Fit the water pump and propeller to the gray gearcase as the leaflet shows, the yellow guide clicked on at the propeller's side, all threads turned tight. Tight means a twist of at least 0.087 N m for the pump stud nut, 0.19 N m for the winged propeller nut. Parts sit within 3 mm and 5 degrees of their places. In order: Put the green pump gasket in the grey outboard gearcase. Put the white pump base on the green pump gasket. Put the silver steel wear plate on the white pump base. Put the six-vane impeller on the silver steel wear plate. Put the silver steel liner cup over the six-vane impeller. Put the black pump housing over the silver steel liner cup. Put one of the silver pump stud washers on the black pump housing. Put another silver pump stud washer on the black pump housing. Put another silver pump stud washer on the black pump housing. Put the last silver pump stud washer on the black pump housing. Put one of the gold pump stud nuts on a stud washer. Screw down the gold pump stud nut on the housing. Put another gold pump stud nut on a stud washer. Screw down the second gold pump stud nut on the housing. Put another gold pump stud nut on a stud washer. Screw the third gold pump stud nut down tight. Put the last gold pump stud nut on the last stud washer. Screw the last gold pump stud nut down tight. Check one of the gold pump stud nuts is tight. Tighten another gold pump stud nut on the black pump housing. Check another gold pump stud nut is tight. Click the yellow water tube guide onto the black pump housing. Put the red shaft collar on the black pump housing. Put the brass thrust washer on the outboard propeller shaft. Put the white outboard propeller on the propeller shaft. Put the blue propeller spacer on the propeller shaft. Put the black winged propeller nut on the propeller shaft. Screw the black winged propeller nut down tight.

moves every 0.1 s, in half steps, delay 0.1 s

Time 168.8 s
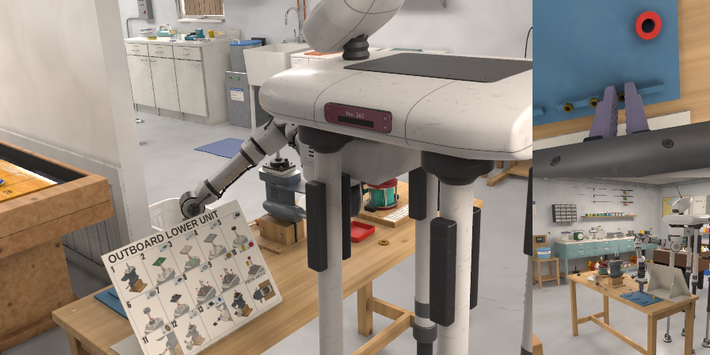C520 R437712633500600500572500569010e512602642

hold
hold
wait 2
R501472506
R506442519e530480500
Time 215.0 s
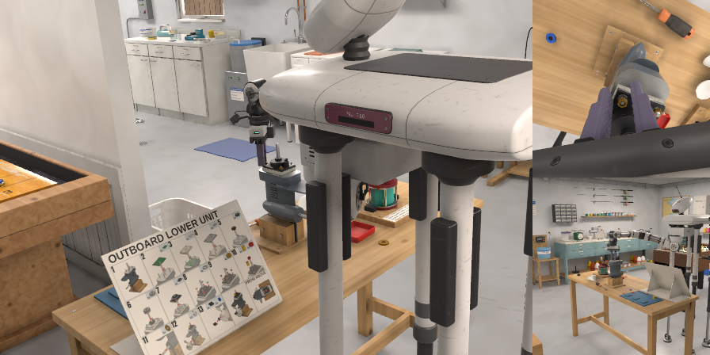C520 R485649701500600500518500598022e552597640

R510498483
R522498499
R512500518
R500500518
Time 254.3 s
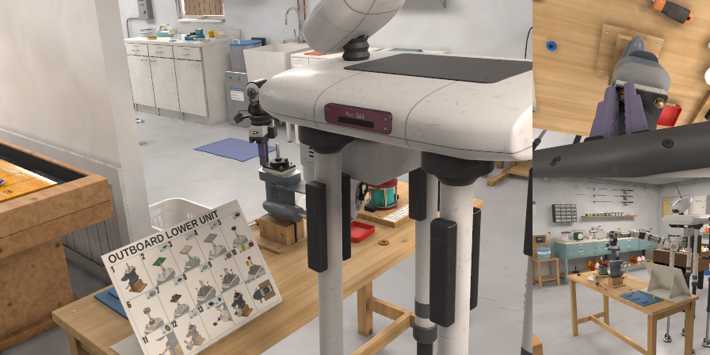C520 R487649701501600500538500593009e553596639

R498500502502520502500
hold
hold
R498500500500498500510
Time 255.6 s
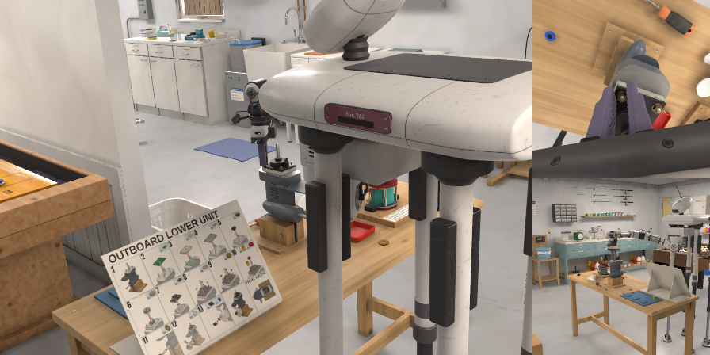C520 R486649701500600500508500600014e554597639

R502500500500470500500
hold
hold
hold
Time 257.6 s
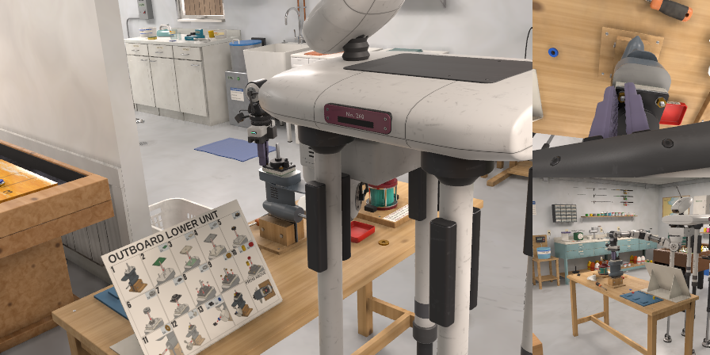C520 R486649701500600500544500590010e553596639

hold
hold
hold
R500500498498500500510
R500500498498500498504
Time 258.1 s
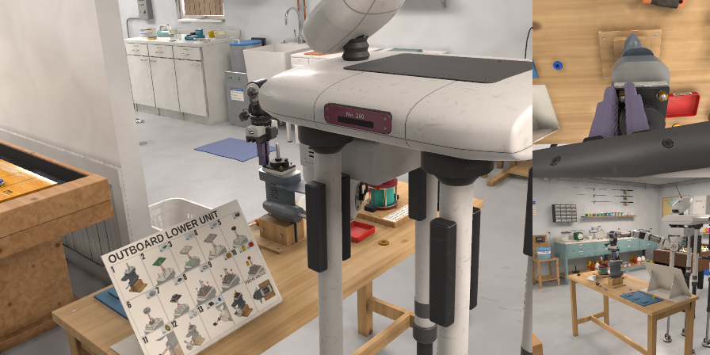C520 R486649701500600500556500583010e553596639

R500500498500474498500
R499500496500430500500
R499500496500422500500
R498500498500454500500
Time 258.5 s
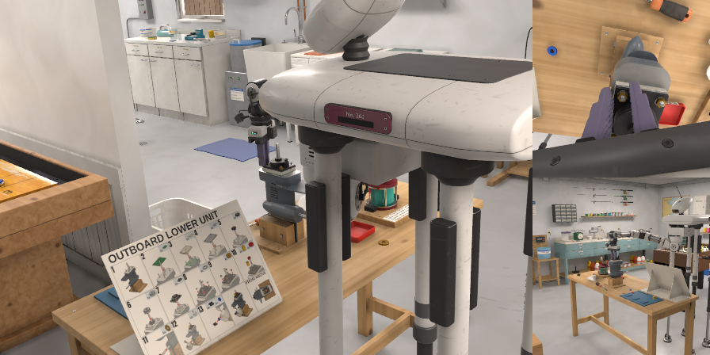C520 R486649701500600500529500596014e553596639

R500500500500486500500
R500500500
hold
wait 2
R500500500500500500508
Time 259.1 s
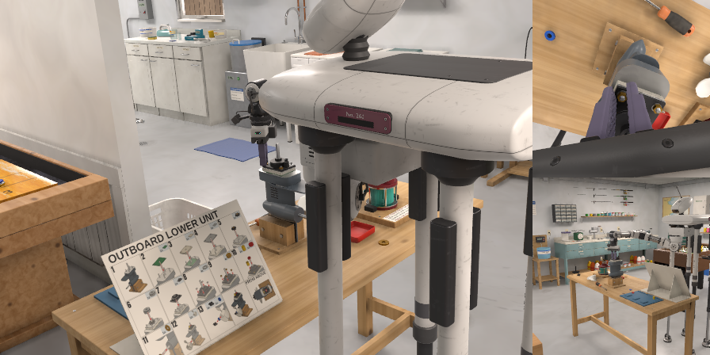C520 R486649701500600500518500598014e554597639

hold
hold
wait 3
R490500497
R475500491
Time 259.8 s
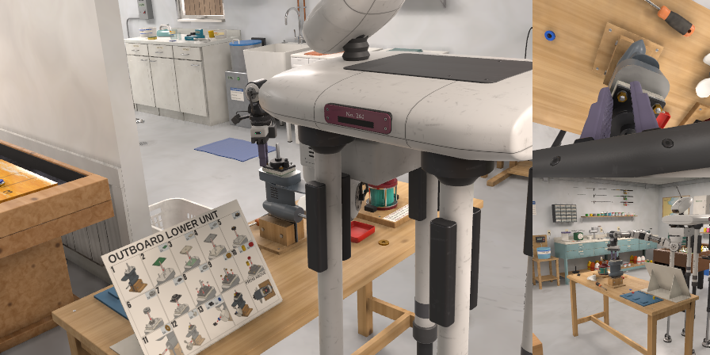C520 R486649701500600500518500598022e554597639

R481500487
R508500489
R522500501
R512500520
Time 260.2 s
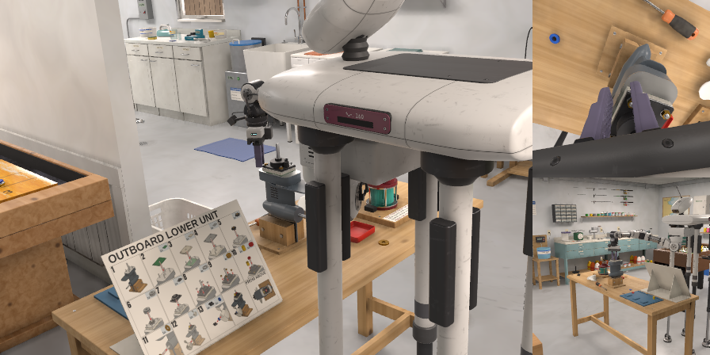C520 R484649699500600500517500598022e553597639

R500500518
R480500497
R488500484
R512498483
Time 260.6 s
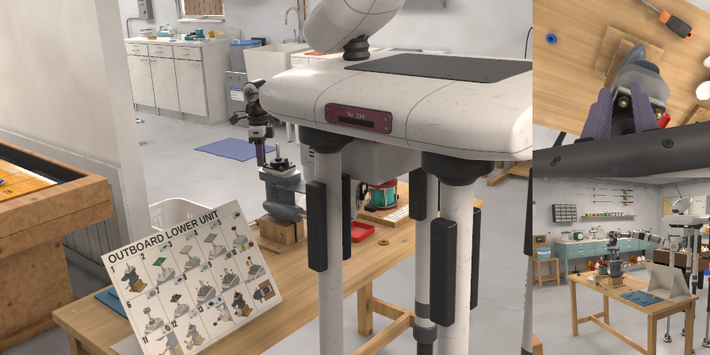C520 R484650701500600500518500598022e552597640

R522498499
R512500518
R494500515
R478500497
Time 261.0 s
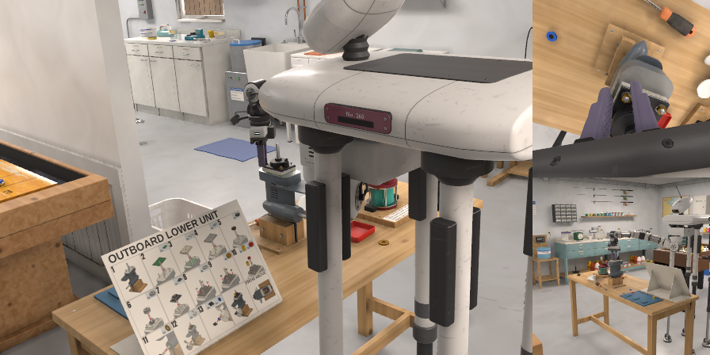C520 R486649700500600500518500598022e553597639

R488502484
R512500483
R523498495500500500492
R513500510
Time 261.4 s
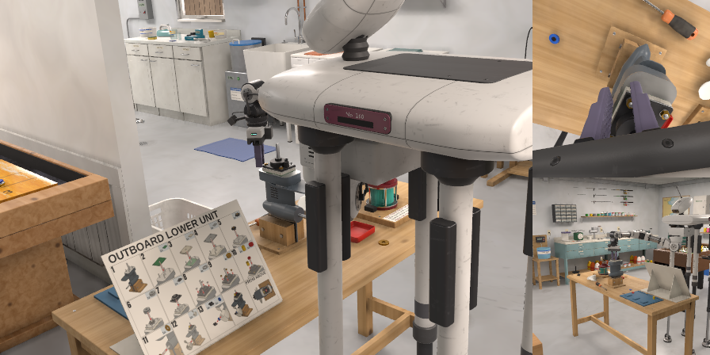C520 R484649699500600500517500598022e553597639

R506500513
hold
hold
hold
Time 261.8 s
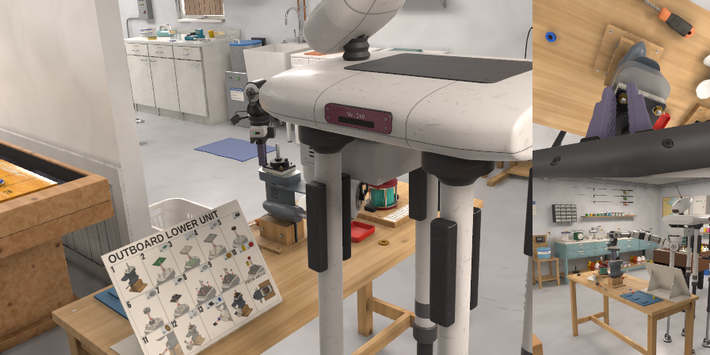C520 R485649701500600500517500598014e553597640

hold
hold
hold
R504498499500454500500
R508498497500414500486
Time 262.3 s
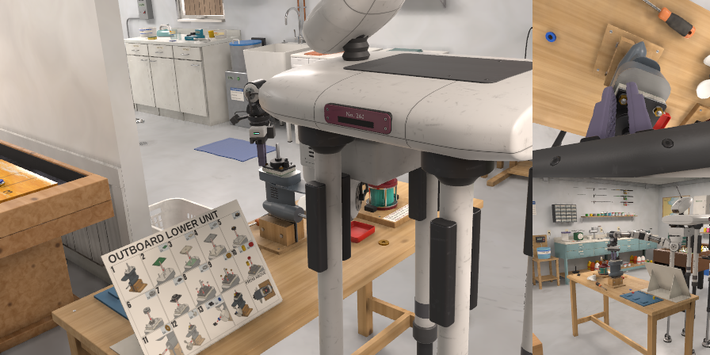C520 R485650701500600500518500598014e553597640

R506500497500430500500
R502500498500472500500
hold
R500500502
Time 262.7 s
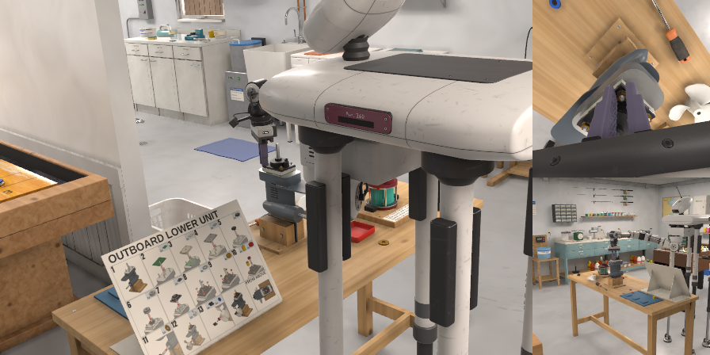C520 R486649700500600500476500597010e554599640

hold
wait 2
R500500502500532500500
R499500504500558500500
R499500504500546500500
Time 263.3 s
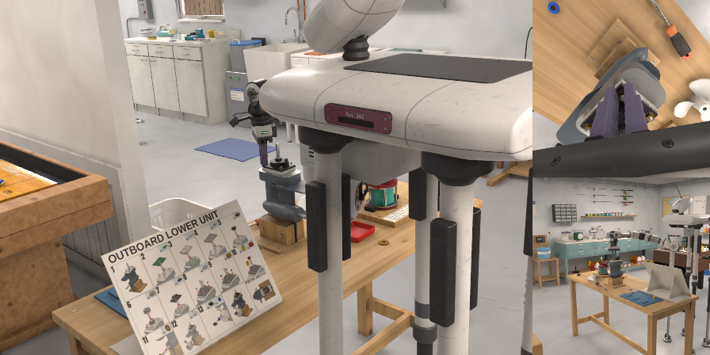C520 R486649700500600500490500599009e554599640

R500500502500518500500
hold
hold
R500500502500532500500
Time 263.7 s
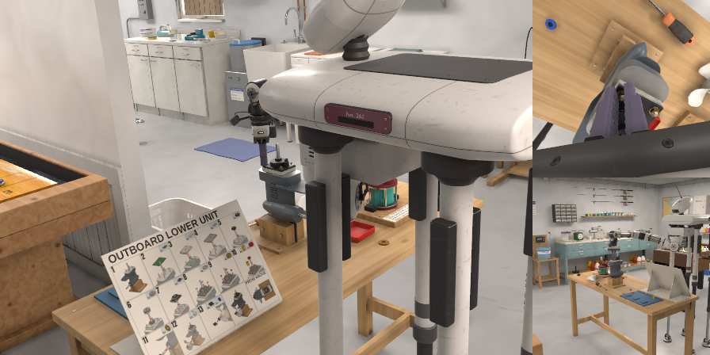C520 R486649700500600500504500600009e554598640

R499500504500558500500
R500500502500546500500
hold
hold
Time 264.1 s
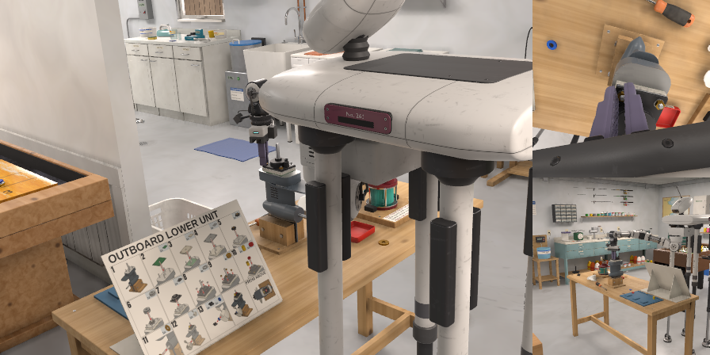C520 R486649701500600499531500595009e553597639

hold
R500500502500532500500
R500500502500558500500
R500500502500546500500
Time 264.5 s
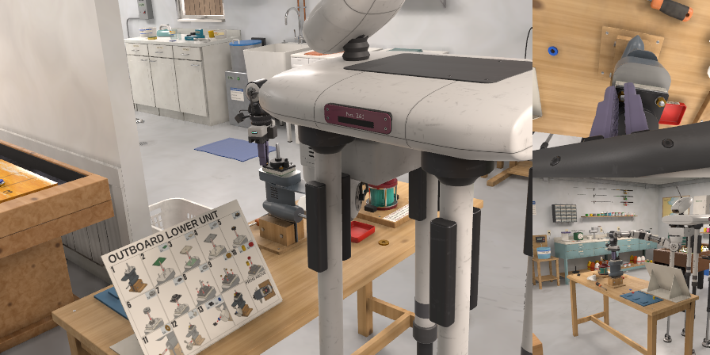C520 R487649701500600500544500590009e553597639

R500500500500518500500
hold
hold
R500500500500500500510
R500500500500500500505
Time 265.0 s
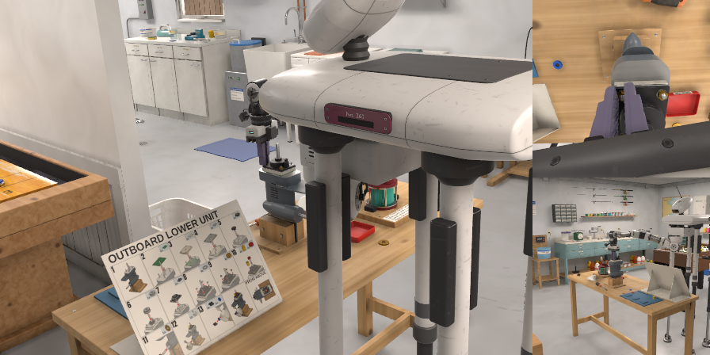C520 R487649701500600500556500583009e553596639

hold
hold
R500500500
hold
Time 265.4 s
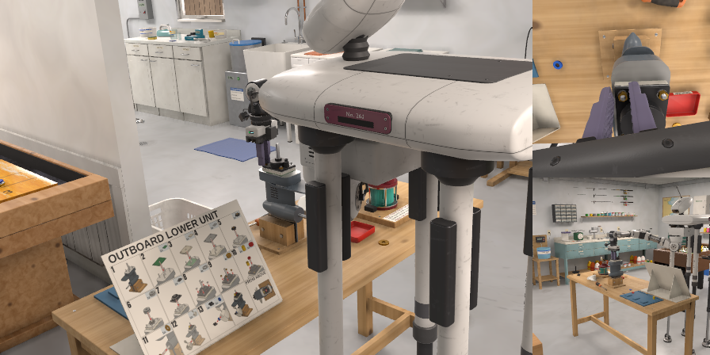C520 R487649701500600500556500583014e553596639

R500500500500492500500
R498500498500454500500
R499500496500410500500
R499500496500386500500
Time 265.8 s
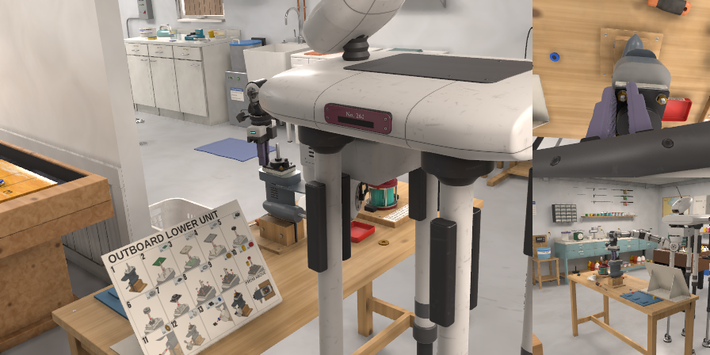C520 R486649701500600500538500593014e553596639

R501500496500390500486
R500500498500430500500
R500500500500472500500
R500500500
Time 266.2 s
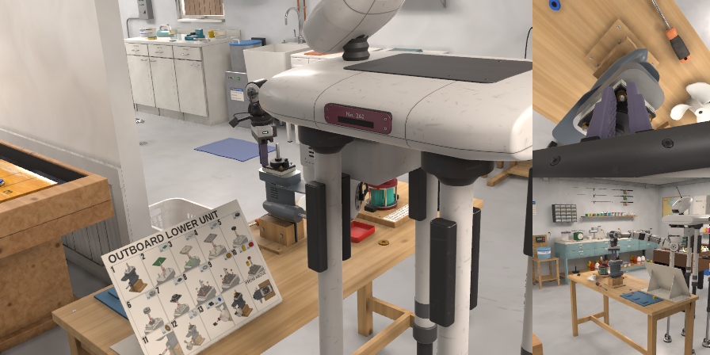C520 R486649700500600500477500597014e554599640

hold
hold
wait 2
R499500504500532500500
R499500504500558500500
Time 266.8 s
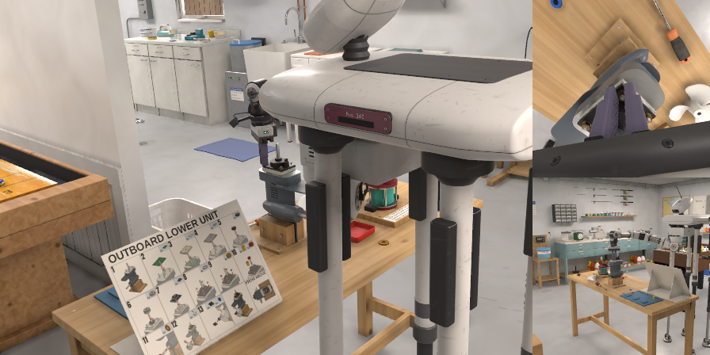C520 R486649700500600499476501597009e554599640

R499500504502548500500
hold
hold
hold
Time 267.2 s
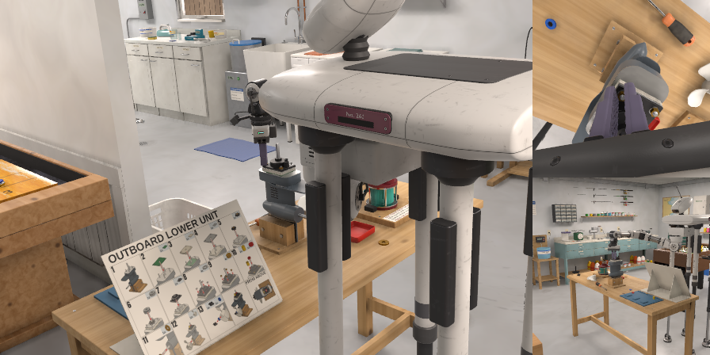C520 R486649700500600500503500600009e554598640

R500500502500532500500
R499500504500558500500
R499500504500548500500
hold
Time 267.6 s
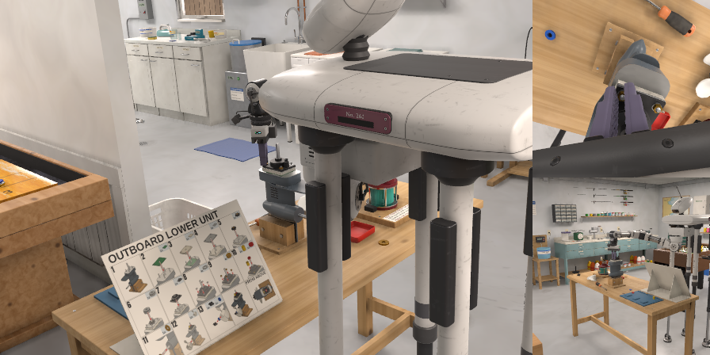C520 R486649701500600500523500597009e554597639

hold
hold
R500500502500520500500
R500500502500536500500e496488497
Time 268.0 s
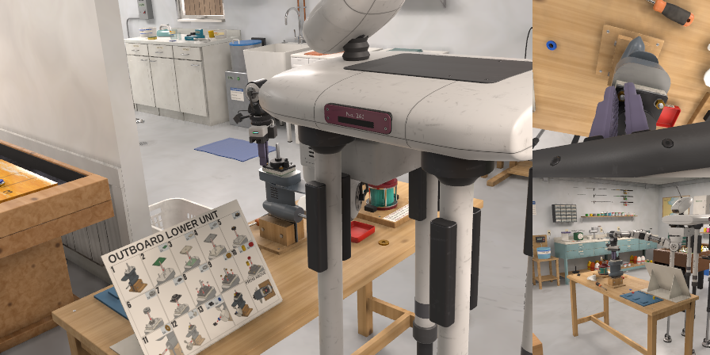C520 R486649701500600500531500595009e553597639

R500500502500530500500
hold
hold
R500500500500500500510
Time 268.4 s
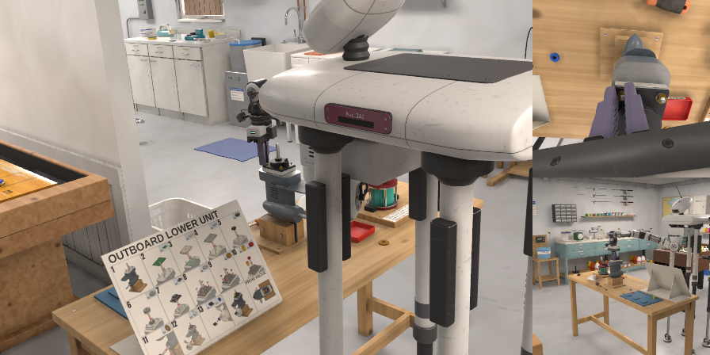C520 R487649701500600500547500588010e553596639

R500500500500500500505
hold
hold
hold
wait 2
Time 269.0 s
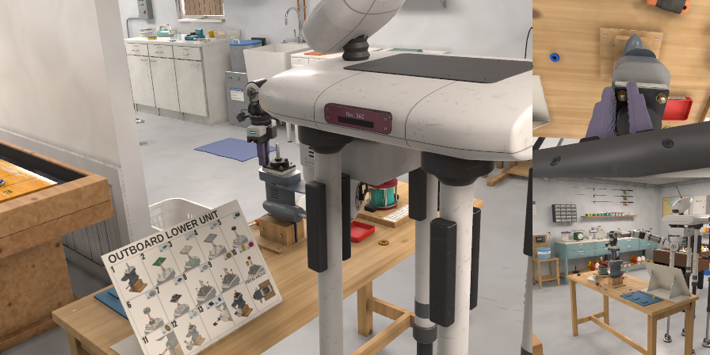C520 R486649701500600500547500588015e553596639

hold
R500478500
R496460497
R485468480500496500500
R469500458500490500500
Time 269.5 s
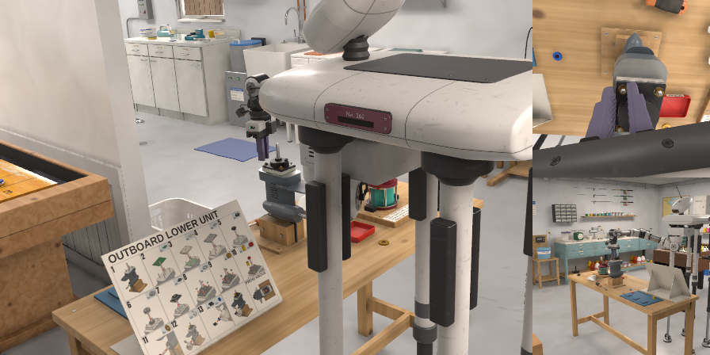C520 R486644700500600500547500588015e552594639

R450536435500482500500
R438558419500478500500
R433570410500476500500
R431572410500476502500
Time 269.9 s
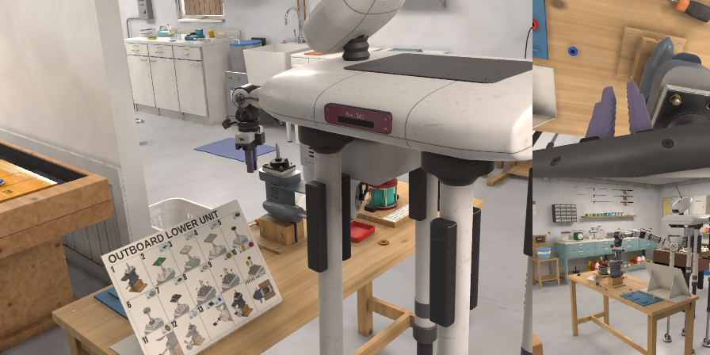C520 R476652686501600500535500594015e553594638

R431572410500476502500
R433570410500476502500
R433570408500476500500
R431570410500476500500
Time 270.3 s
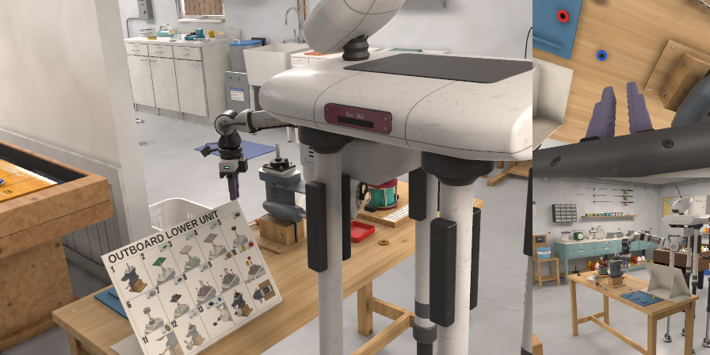C520 R462667668500600500519500598015e550599641

R431572410500476500500
R433572410498476502500
R433570410498476502500
R433570410500476500500
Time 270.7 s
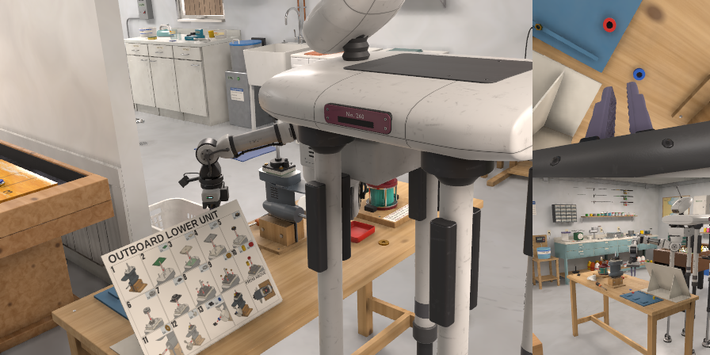C520 R448682649500600500501500600015e540605644

R433570408500478500500
R433572410500478500500
R438570417500476500500
R445566426500476502500
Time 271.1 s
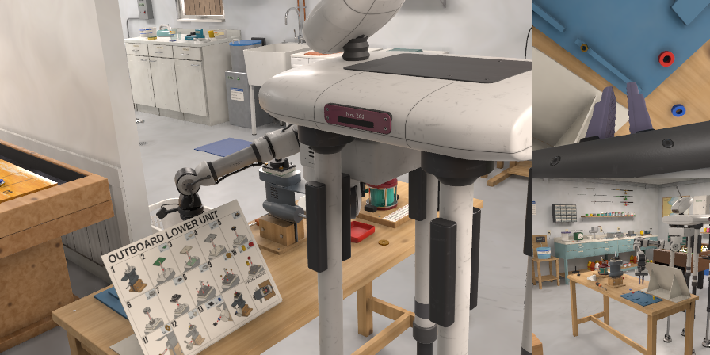C520 R433699628501600500483500598015e519615645

R462558449500486502500
R478546471
R491526489500500500500
hold
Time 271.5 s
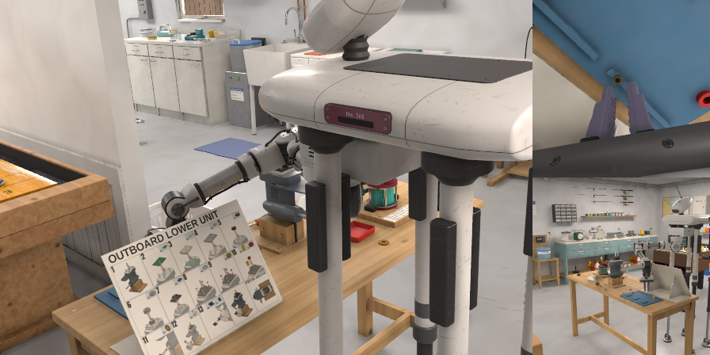C520 R428708621500600500476500597015e512620644

hold
hold
R500508498500502500500
R500516498500504500500
R500520498500504500500
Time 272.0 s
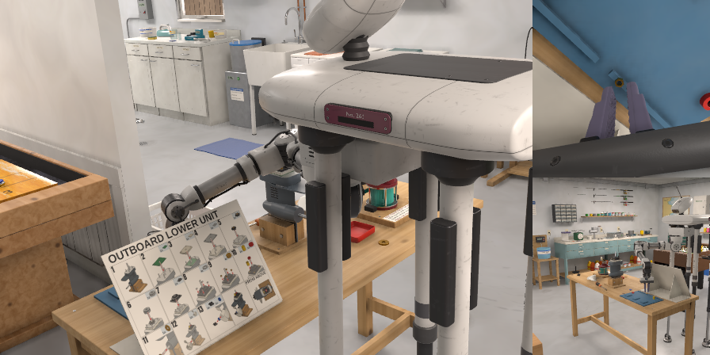C520 R428709621500600500477500597015e511621644

R498516500
hold
hold
R502500500
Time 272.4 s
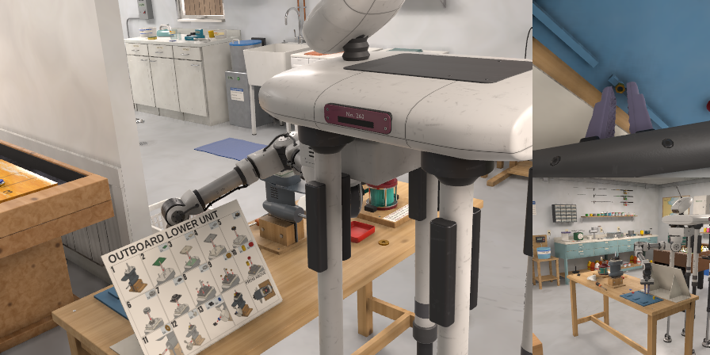C520 R428712620500600500478500598015e510623644

R502500500500500500495
hold
hold
hold
R500500500500500500497
